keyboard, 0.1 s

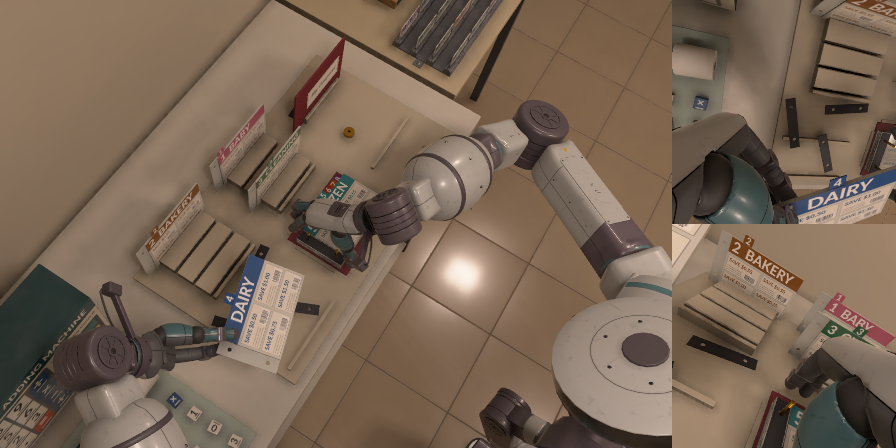R 90 1325 558, -1 100 -4, -82 2 57, 119, tips 22 -13 152, 30 130 154, 6 131 154. L -86 1174 315, 94 23 24, 25 -97 -5, 0, tips 21 -48 153, 29 -68 154, 6 -69 154. Base. Camera 1386, 8 91 41, 100 -9 0

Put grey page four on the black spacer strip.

R> r21 L> d7 w9
